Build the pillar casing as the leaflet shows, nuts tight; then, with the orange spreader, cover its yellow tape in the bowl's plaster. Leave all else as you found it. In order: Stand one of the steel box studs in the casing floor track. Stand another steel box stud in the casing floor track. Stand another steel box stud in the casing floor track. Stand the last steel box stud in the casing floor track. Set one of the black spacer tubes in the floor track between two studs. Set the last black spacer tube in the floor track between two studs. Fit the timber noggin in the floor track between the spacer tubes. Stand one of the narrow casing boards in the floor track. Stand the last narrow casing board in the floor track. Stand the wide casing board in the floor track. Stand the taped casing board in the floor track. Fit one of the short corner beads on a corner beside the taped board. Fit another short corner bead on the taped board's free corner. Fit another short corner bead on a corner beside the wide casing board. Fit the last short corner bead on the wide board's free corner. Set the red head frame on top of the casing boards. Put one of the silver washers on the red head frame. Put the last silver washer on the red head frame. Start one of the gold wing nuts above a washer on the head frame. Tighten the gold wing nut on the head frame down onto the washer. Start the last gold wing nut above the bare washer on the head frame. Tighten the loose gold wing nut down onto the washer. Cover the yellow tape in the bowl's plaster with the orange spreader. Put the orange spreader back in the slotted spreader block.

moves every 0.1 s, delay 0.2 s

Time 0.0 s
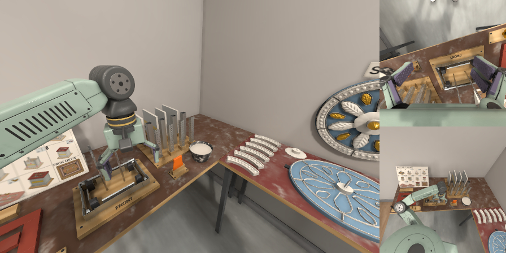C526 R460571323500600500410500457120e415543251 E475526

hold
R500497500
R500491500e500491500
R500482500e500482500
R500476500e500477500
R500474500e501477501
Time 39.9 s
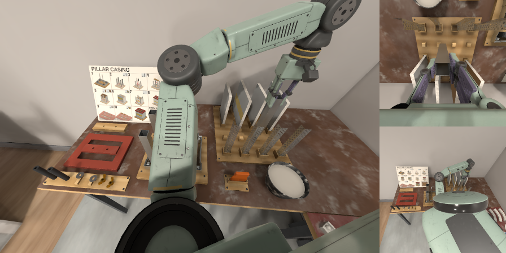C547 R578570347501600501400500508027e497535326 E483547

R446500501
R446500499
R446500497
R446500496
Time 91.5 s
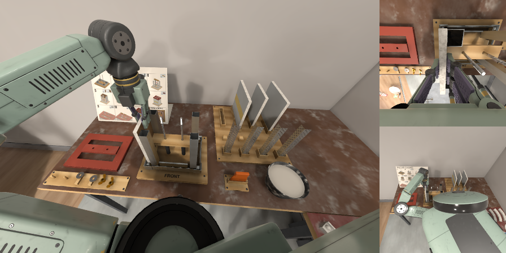C547 R460581332500600500600500492012e415540256 E483547

R500505500
R500505500
R500505500
R500505500
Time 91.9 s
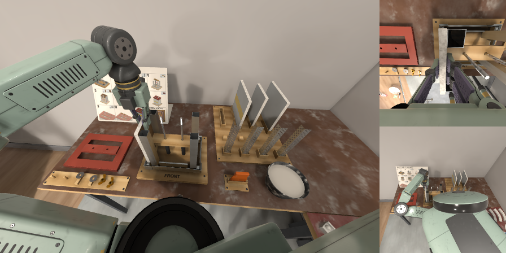C547 R460583332500600500600500492012e414541256 E483547

hold
hold
hold
R500500500500500500514
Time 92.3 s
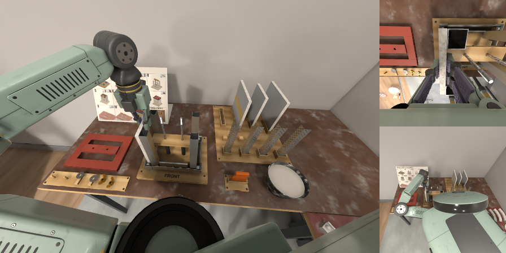C547 R460585332500600500600500492012e414542256 E483547

hold
hold
hold
hold
hold
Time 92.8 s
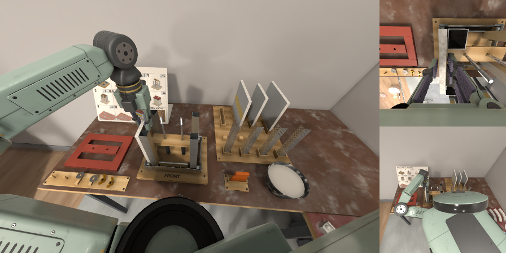C547 R460585332500600500600500492025e414542256 E483547

R500495500
R500487500
R500476500
R501465500
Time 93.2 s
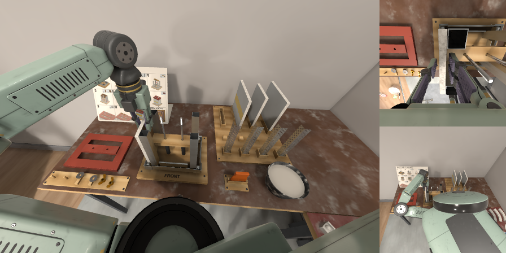C547 R460585332500600500600500492026e414542256 E483547

R504463502500500500508
R511471505
R519481508
R526491511
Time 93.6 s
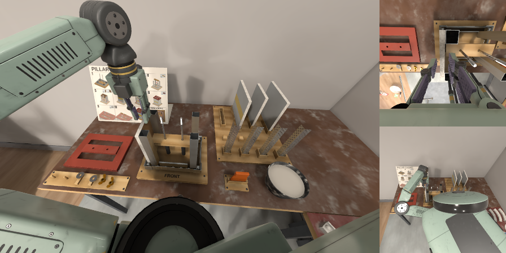C547 R460572332500600500600500492027e417536257 E483547

R536497515501500500500e508499533
R546499520502500500500e511503543
R554501524e516505552
R557502525502500500500e521502552
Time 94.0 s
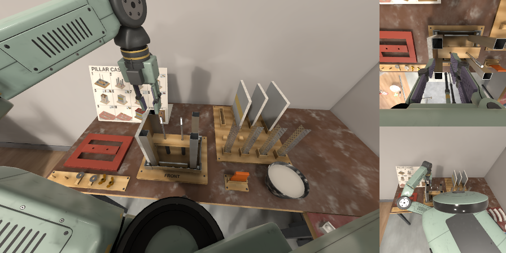C547 R471566337500600501600500492035e421532266 E483547

R556504524e524506552
R556504524503500499500e528506550
R556505524e532501543
R557505524503500499500e537505545
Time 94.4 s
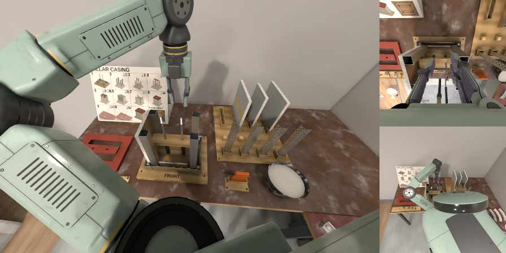C547 R495567347500600503600501492035e430533289 E483547

R556505524e540507543
R556505525502500499500e543502536
R557504525503500499500e547498531
R558504525
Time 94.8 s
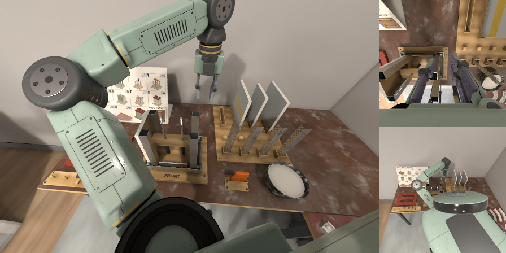C547 R516568356500600505600500492035e446535308 E483547

R556505524503500500500
R556505525
R557504525503500499500
R556504525503500499500
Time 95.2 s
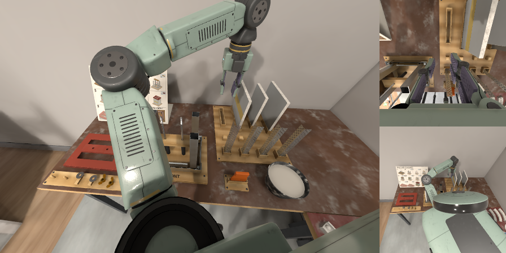C547 R544571367500600508600501492035e468534320 E483547

R556505525503500499500
R554505524503501499500
R549504523503501499500
R541504519503500500500
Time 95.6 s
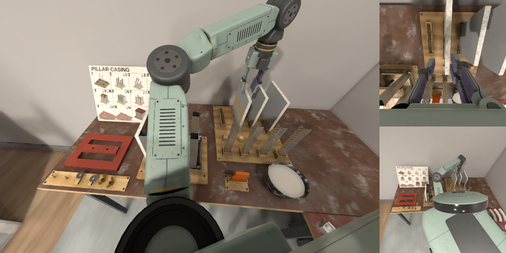C547 R568572377500600510600500492035e493536327 E483547

R530503514
R521502510502500499500
R511501507
R503501504
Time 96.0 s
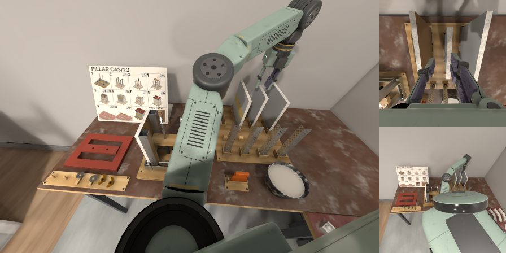C547 R586574385500599512600501492035e517540326 E483547

hold
hold
hold
R500508501
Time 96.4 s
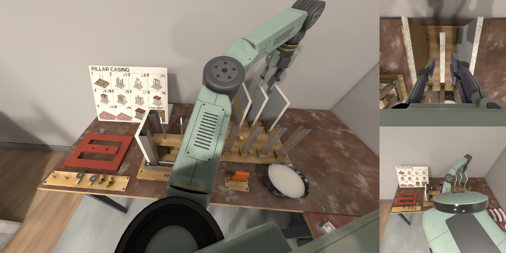C547 R589574386501599513600500492035e521541325 E483547

R500517500
R500524500
R500526501
R500521500
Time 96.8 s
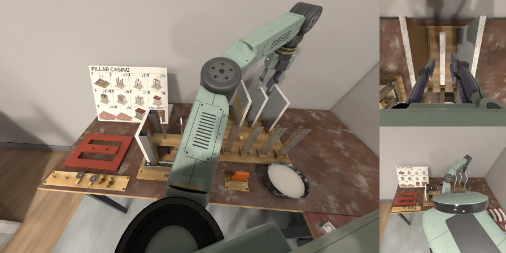C547 R589578387501599513600500492035e519542326 E483547

R500513500
R499506500
hold
hold
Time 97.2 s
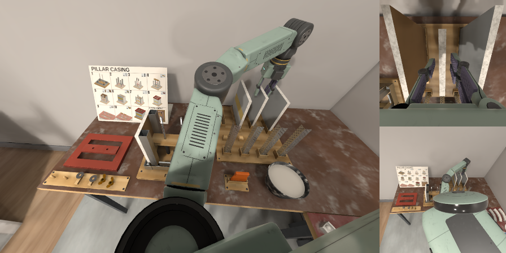C547 R590586387501599514600500492035e516545328 E483547

R501499500500500500474
hold
R500500500
hold
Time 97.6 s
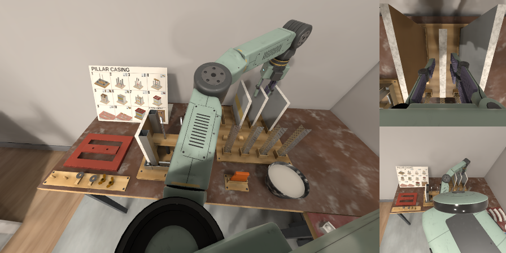C547 R589587387501599514600500492033e516546329 E483547

hold
hold
hold
hold
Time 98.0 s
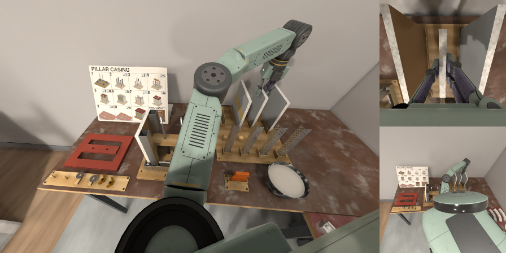C547 R589587387501599514600500492012e516546329 E483547

R500500500500500500496
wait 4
R500491500
R500480499
R500467499
R500461498501501500500
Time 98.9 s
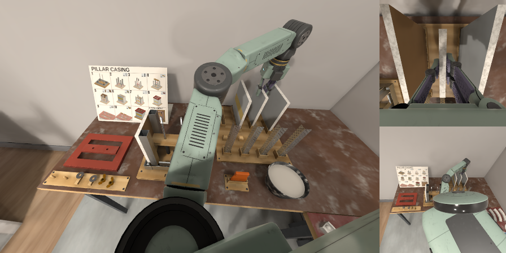C547 R589586387501599513600500492012e516545328 E483547

R498468491501506500500
R494482481500513500500
R489493468500524500500
R485497457500532500500
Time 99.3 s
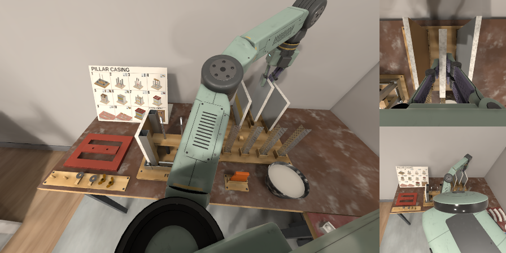C547 R589572385502599514599500488012e519539325 E483547

R481499452499538500500
R478499455498539501500
R474500461498540501500
R470500469499540500500e460513503
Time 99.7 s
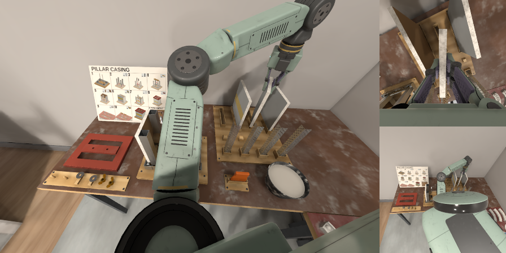C547 R583570369508599513585500448012e499536327 E483547

R464500478499540500500
R460500486499540501500
R456499493499540501500
R454499499499540501500
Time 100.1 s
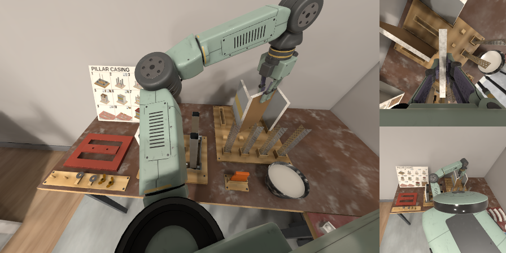C547 R571570355513599507542501409012e481540327 E483547

R451500504499540500500e467513494
R452500506499539500500e467500487
R452500505499540501500e469497485
R455499502500539501500e473494484
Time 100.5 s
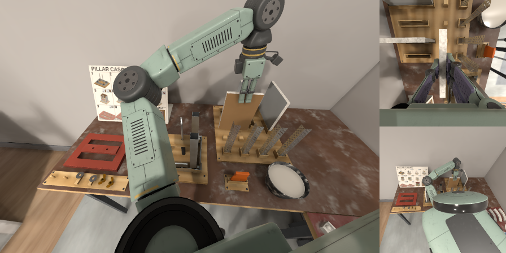C547 R551570354514599499484501401012e466547326 E483547

R459500495500540501500e475495484
R464499486500539500500e477495484
R473499474500539500500e479491482
R481499464500539501500e482494484
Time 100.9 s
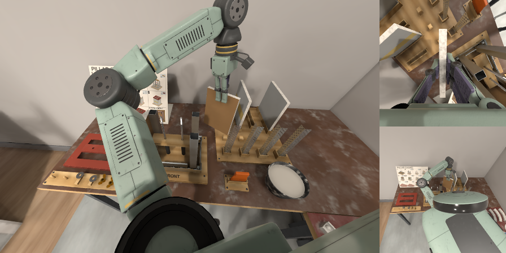C547 R532570354510599491431500427012e453545319 E483547

R486499456500538501500e483494484
R487499453499536501500e483495484
R487501459499528500500e484500487
R486504469499520500500e485500486
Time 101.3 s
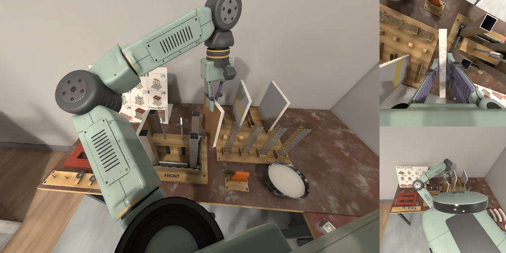C547 R522570340503599488403500476012e444543312 E483547

R484508484499511500500e485497483
R484511495e486501486
R487509500
R491506501
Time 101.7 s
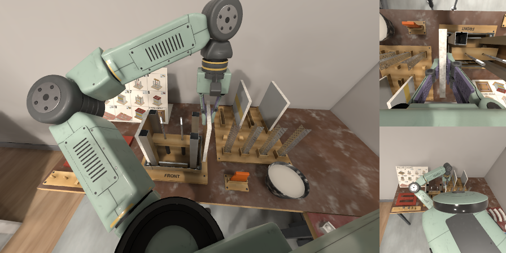C547 R516572327499599487400500508012e437542305 E483547

hold
R499500500
hold
hold
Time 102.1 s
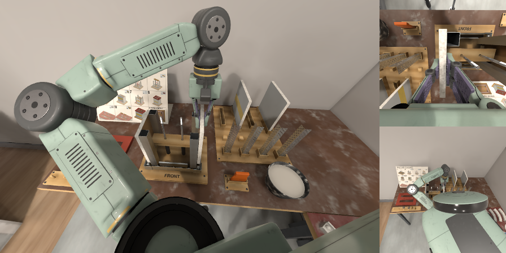C547 R512576327499599486400500508012e433544302 E483547

R500501500
R500503500
R500505500
R500505500
R499505500
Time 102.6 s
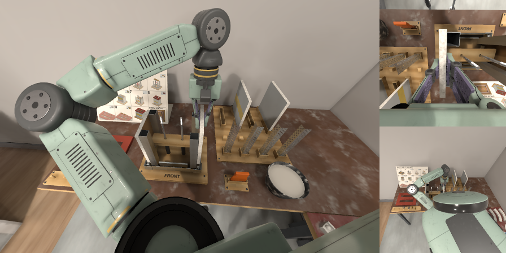C547 R512576327499599487400500508012e433545303 E483547

R499505500
R500505500
R500505500
R500505500
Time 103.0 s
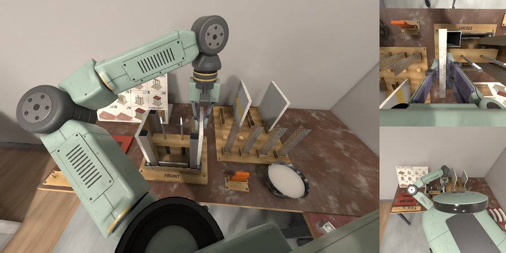C547 R511579327499599486400500508012e433546303 E483547

R500505500
R500505500
R500505500
R500505500
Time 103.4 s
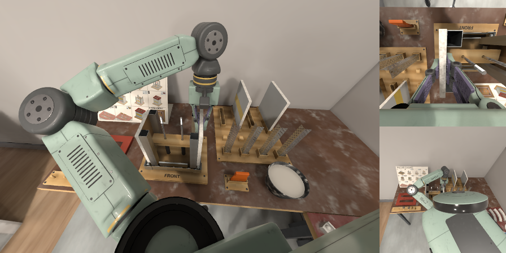C547 R511581327499599486400500508012e432548303 E483547

R500505500
R500505500
R500504500
R500502500
